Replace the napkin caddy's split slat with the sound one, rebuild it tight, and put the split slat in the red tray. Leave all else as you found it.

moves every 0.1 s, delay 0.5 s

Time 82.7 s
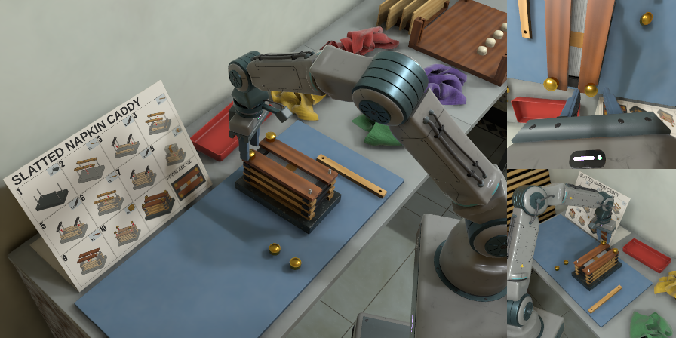C547 R498738486500600500458500409042e554644428

R500500500500496500460
R500500500500489500460
R500500500500472500475
R500500500500454500500
R500500500500445500500
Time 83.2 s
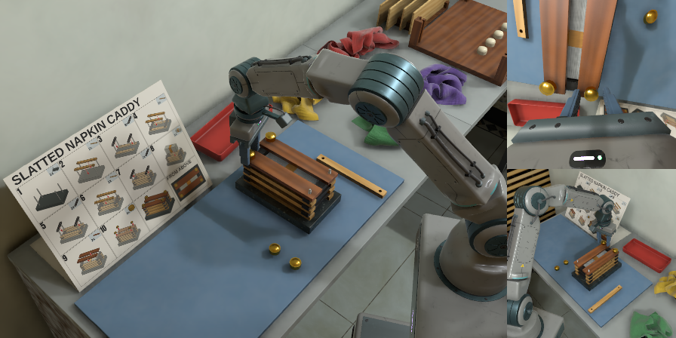C547 R499741486500600500458500409042e553645428

R500500500500443500500
R500500500500443500500
R500500500500443500500
R500500499500443500500
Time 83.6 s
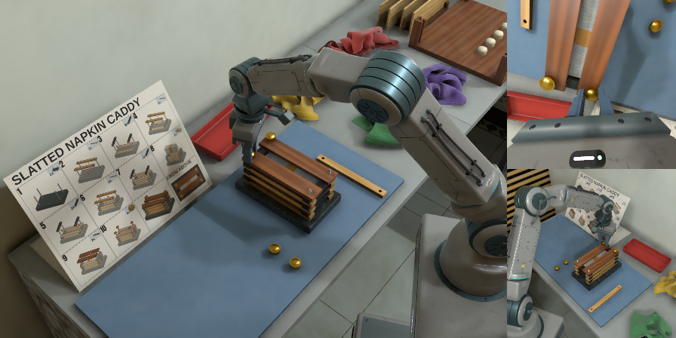C547 R499741486500600500485500401025e555644430

R500499499500443500500
R500499499500443500500
R500499499500443500500
R500499499500443500500
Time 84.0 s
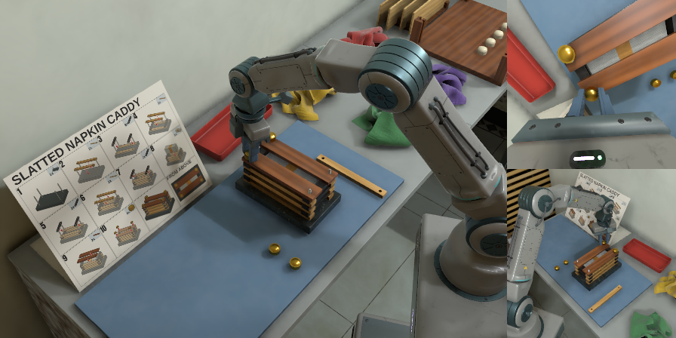C547 R499741486500600500563500423024e559642436

R500499499500443500500
R500499499500443500500
R500499499500444500500
R500499499500444501500
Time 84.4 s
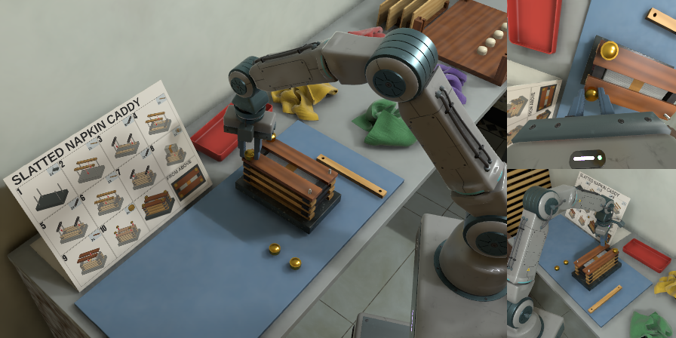C547 R499741486500600500599500485024e561641440

R500499499500443501500
R500499499500443500500
R500499499500443500500
R500499499500443500500
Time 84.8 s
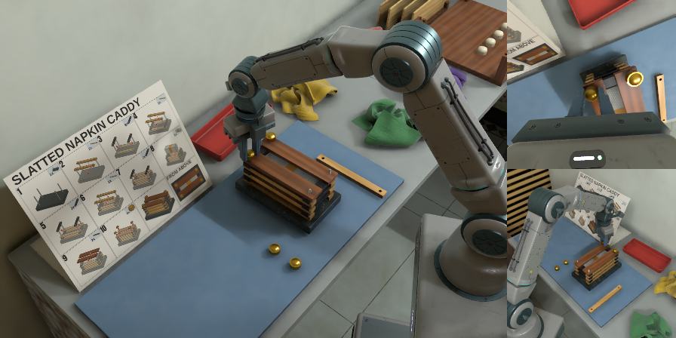C547 R499741486500600500577499563024e565641445

R500499499500443501500
R500499499501443501500e510503516
R500499499501443501500
R500499500501443501500
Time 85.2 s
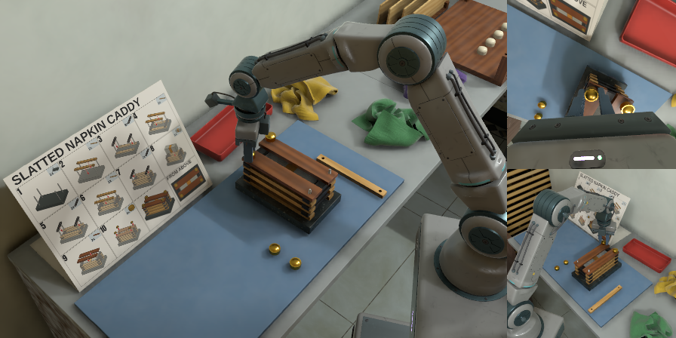C547 R499741486500600500506500600024e568641451

R500498500500444501500
R500498500500444501500
R500498500500447501500
R500498500500466501500
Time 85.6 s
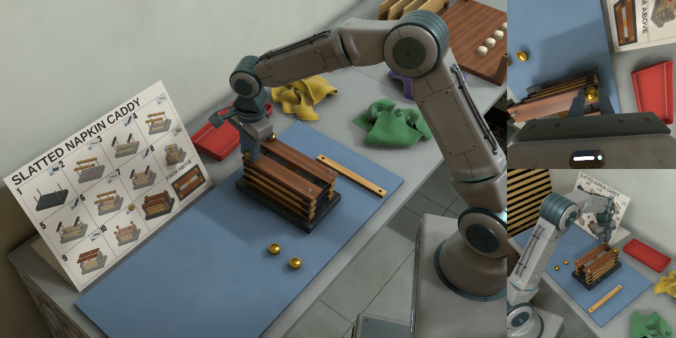C547 R499741486500600500430500571024e571642457

R500498500500487501500
hold
hold
R499498499500504501511
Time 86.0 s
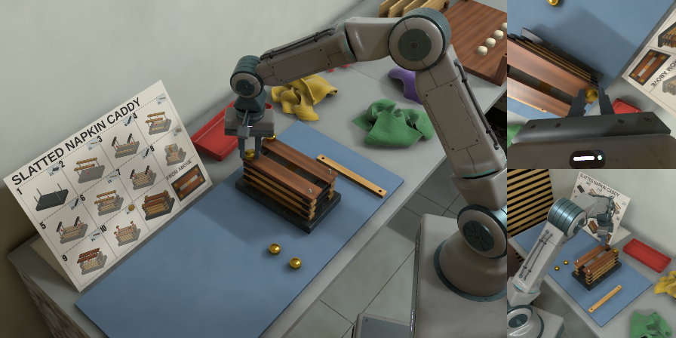C547 R499741486501600500400501496024e574644463

R499498499500511501500
R500499500500529501500
R501501501500547500500
R500501500499555500500
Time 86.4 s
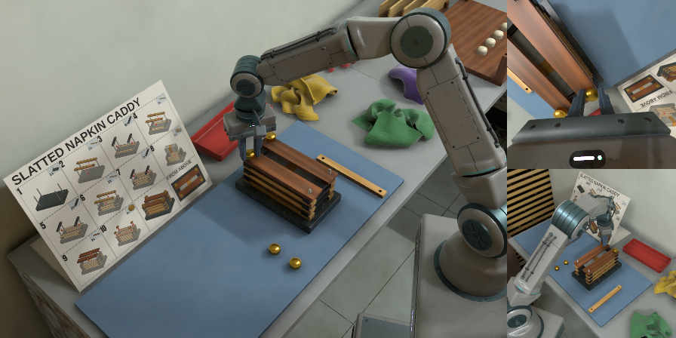C547 R499741486501600500406501466024e575645466

R500500499499557500500
R501500500500557499500
R500500500500557499500
R500500500499556500500
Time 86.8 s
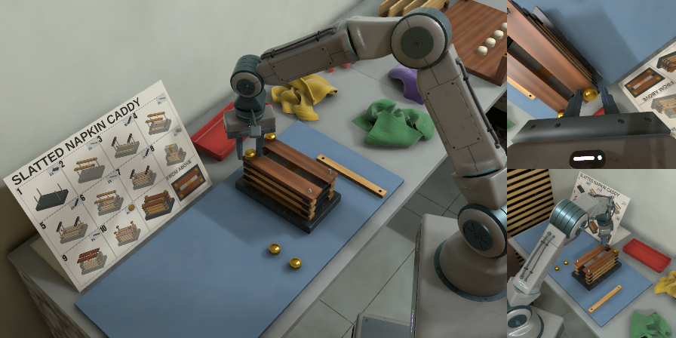C547 R499740486500600500400500495035e574644462

R500500501499556500500
R500500500500557499500
R500500499500557499500
R500500500500557500500
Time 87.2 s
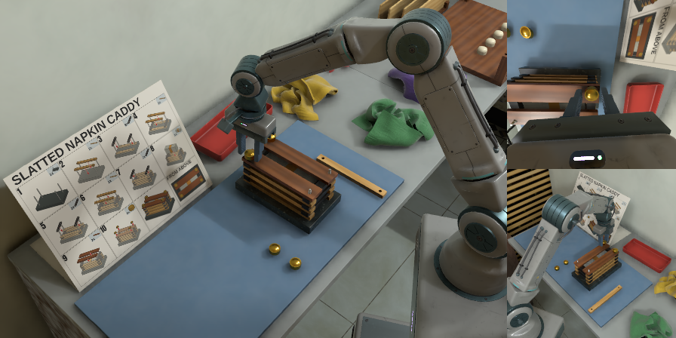C547 R499740486500600500422500563035e572642457

R501500501499557500500
R500500500499557500500
R500500500500557500500e494500490
R500500500500556500500
